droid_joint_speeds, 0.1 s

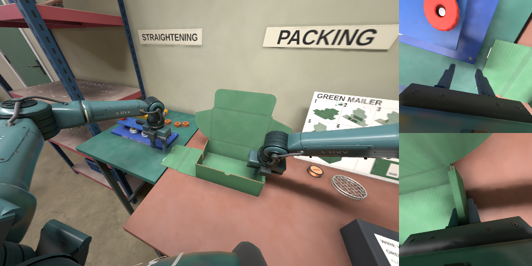R joints 107 23 -125 101 -100 58 -95, 503 -97 20, 33 -3 -94, -5 -100 1, 13. L joints 96 55 -106 88 -90 82 -149, 500 347 36, 0 9 -100, -4 -99 -9, 47. Torso joints 329. Base. Camera 109 27 453, 78 24 -58, 30 -95 0

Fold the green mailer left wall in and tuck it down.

[0.00, 0.00, 0.00, 0.00, 0.00, 0.00, 0.00, 0.88, 0.00, 0.00, 0.00, 0.00, 0.00, 0.00, 0.00, 0.57, 0.000, 0.000, 0.000, 0.00]
